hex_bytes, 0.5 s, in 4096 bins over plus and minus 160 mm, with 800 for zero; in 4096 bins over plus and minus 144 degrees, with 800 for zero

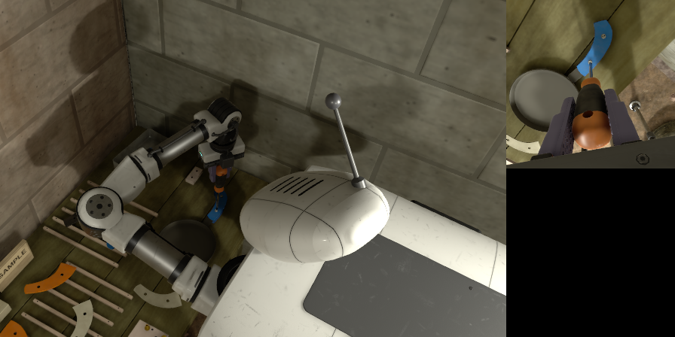R 3 1048 872, -1 100 0, 90 1 44, 30. Base. Camera 1237, 7 76 65, 100 -9 0

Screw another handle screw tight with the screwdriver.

8098198018008014A3CE8800800800
